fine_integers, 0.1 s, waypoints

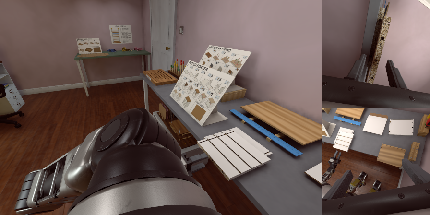R 327 -133 1335, 43 37 -83, 65 -76 0, 110. L 283 414 780, 98 22 -3, 3 1 100, 45. Base. Head 80 31. Camera 57 89 1240, 16 85 -51, 98 -18 0
32670,-13282,133453,-26482,-9737,-8163,11000,28294,41416,77996,11179,13988,13503,4529,0,0,0,13876,5334

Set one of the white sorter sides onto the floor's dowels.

32649,-13314,133453,-26518,-9793,-8178,11000,28762,41246,78159,11057,13618,13537,4529,-35,-13,8,13869,5333
